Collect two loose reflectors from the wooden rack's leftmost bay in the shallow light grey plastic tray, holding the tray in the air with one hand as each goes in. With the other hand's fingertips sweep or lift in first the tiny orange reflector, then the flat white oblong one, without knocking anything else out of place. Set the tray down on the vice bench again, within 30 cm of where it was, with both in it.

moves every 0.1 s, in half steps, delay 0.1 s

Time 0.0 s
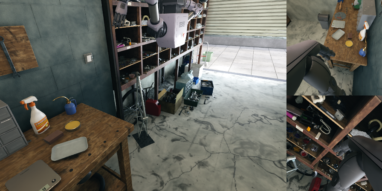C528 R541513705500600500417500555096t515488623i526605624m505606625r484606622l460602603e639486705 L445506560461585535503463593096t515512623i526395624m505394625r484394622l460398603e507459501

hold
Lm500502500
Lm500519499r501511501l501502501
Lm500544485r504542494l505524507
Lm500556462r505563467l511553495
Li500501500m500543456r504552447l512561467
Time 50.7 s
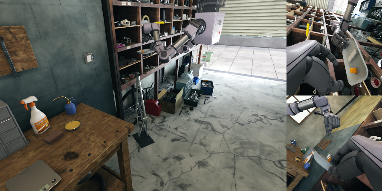C528 R521586703442560445464421451000t515542624i521554626m505554625r489554621l471550610e620585704 L498557656454577544445514417022t515479624i523427625m505457574r489460566l473462559e539574566

B503505506
B506510513
B509516520
B512521527
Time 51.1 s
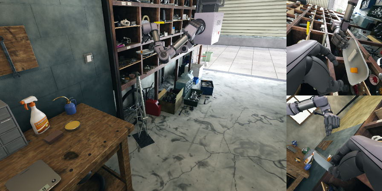C528 R516586699444560443465421450000t515542624i521554626m505555625r489555622l471550610e617585702 L495557652453577543447514416022t515479624i523427625m505457574r489460566l473462559e538575564

L499498498 B515526533
B518531538
B520536544
B522540550
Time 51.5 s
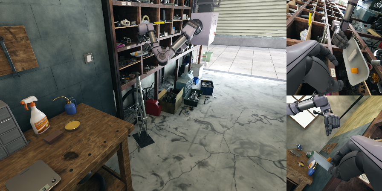C528 R497586681450560438470421447000t515542624i521554626m505555625r489555622l471550610e599585695 L481557631448577538456514411022t515479624i523427625m505457574r489460566l473462559e533574550

B524544556
B526548560
B528552564
B530556569
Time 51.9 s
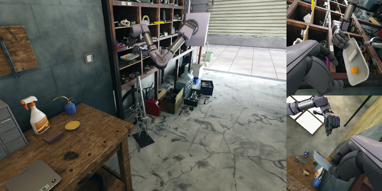C528 R471586646461560431479421443000t515542624i521554626m505555625r489555622l471550610e570585678 L463557595443577529472514405022t515479624i523427625m505457574r489460566l473462559e528574524

B531557572
B531560575
B533564579
B534565580
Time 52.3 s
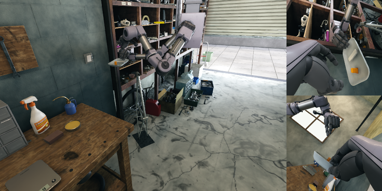C528 R445586596477560424492421440000t515542624i521554626m505555625r489555622l471550610e536585649 L449557544438577516492514401022t515479624i523427625m505457574r489460566l473462559e528574490

B534565581
B534567583
B534567583
B535568584
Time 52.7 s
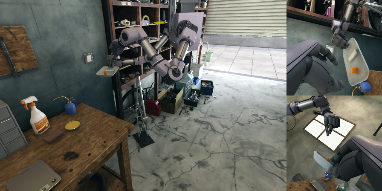C528 R430586535495560420506421440000t515542624i521554626m505555625r489555622l471550610e506585609 L446557486436577501516514402022t515479624i523427625m505457574r489460566l473462559e536574452

B535568585
B535567583
B534566581
B533563577
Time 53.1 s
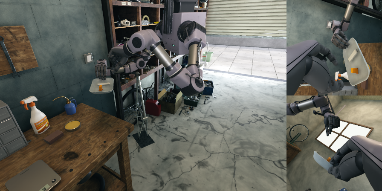C528 R431586471515560422521420443000t515542624i521554626m505555625r489555622l471550610e487585561 L458557426438577485539514409022t515479624i523427625m505457574r489460566l473462559e554574416

B532561576
B531559573
B529556569
B528551564
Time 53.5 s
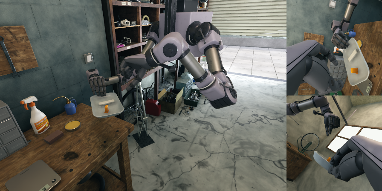C528 R445586415532560427533420449000t515542624i521554626m505555625r489555622l471550610e479585514 L481556378443577472558514420022t515479624i523427625m505457574r489460566l473462559e577574388

B527549562
B525545557
B522540551
B520537546
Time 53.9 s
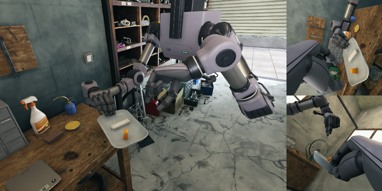C528 R464586374544560433541421456000t515542624i521554626m505555625r489555622l471550610e481585476 L506557344449577462571514431022t515479624i523427625m505457574r489460566l473462559e600574369

B518532540
B515527533
B513521528
B510516521
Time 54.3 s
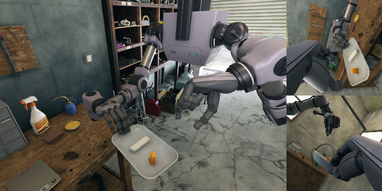C528 R480586350551560439546421460000t515542624i521554626m505555625r489555622l471550610e486585451 L526557324453577457579514440022t515479624i523427625m505457574r489460566l473462559e617574360

B507511514
B503506508
hold
hold
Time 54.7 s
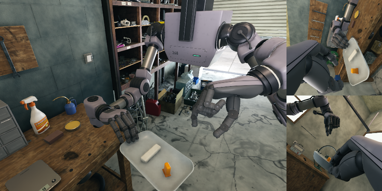C528 R486586342553560441548421462000t515542624i521554626m505555625r489555622l471550610e489585442 L533557318455577455581514443022t515479624i523427625m505457574r489460566l473462559e624574356

hold
hold
hold
hold
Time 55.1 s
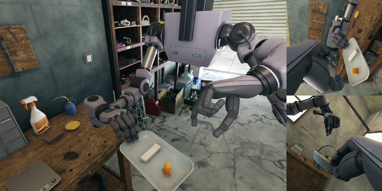C528 R486586342553560441548421462000t515542624i521554626m505555625r489555622l471550610e489585442 L532557318455577455581514443022t515479624i523427625m505457574r489460566l473462559e624575357

R476516507499508498500
R449536514499518498500
R429552523500526500500
R418558528499530498500
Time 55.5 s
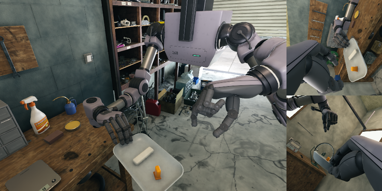C528 R479591344549560436544420458000t515542624i521554626m505555625r489555622l471550610e488587444 L532557318455577455581514443022t515479624i523427625m505457574r489460566l473462559e624574356

R414558533497532499500
R416560536498532501500
R419558541500530500500
R417560545499530498500
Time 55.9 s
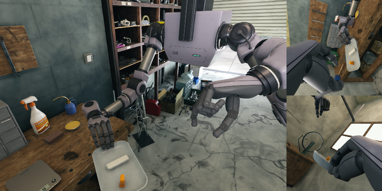C528 R461603351533560427534420450000t515542624i521554626m505555625r489555622l471550610e484592454 L533557318455577455581514443022t515479624i523427625m505457574r489460566l473462559e624574356

R418558550497530499500
R424556552498530501500t504521491i498479490m500495498r500495498
R427552556500530500500
R425552561500530500500
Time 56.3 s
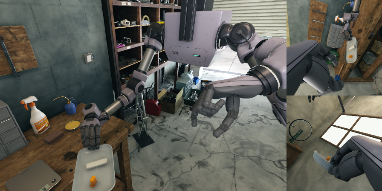C528 R444615361517559421522420445000t516542624i521554626m505555626r489555622l471550610e482595465 L533557318455577455581514443022t515479624i523427625m505457574r489460566l473462559e624574357

R428550565500530500500
R432550567499530498500
R433548573497530499500
R437546575498530501500
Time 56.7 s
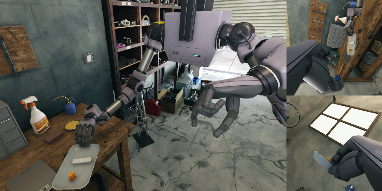C528 R428626375501559419509420441000t516542624i521554626m505554626r489554622l471550610e481598474 L532557318455577455581514443022t515479624i523427625m505457574r489460566l473462559e624574356

R440542580500532500500
R445540584500534500500
R455538588498536501500
R462538588498538501500
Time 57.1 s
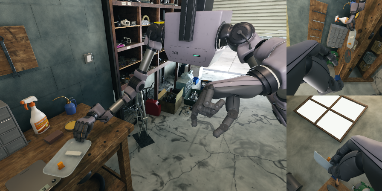C528 R415635393482559421495420441000t516542624i521554626m505554626r489554622l471550610e483601485 L532557318455577455581514443022t515479624i523427625m505457574r489460566l473462559e624574356

R472538588498540501500
R481538587500540500500
R493542587500540500500
R501548585498540501500
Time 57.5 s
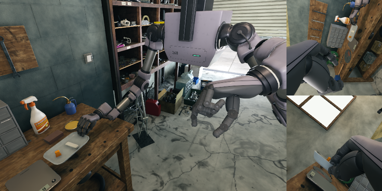C528 R409643411461559429479420444000t516542624i521554626m505554626r489554622l471550610e490604497 L532557318455577455581514443022t515479624i523427625m505457574r489460566l473462559e624574356

R514556582498536501500
R520564578500534500500
R518572556502526496500
R512578533506516494500
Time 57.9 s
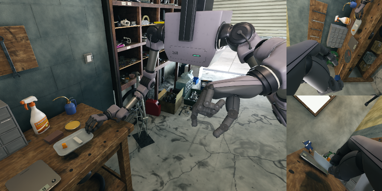C528 R411656429446560441465420451000t516542624i521555626m505554626r489554622l471550610e501606505 L533557318455577455581514443022t515479624i523427625m505457574r489460566l473462559e624574356

R505566511509508492500
R501546502511502491500
R502526499508500490500
R502516499506500491500
